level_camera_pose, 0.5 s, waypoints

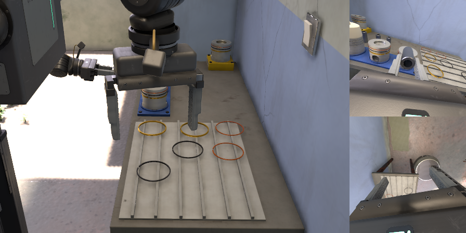R -25 291 511, 0 100 0, -96 0 -27, 110. L -222 552 1382, 99 14 6, 7 -3 -100, 33. Base. Camera 700, 1 47 88, 100 -2 0
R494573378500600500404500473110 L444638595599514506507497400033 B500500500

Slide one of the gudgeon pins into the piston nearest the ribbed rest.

L448663595600499501501500400018
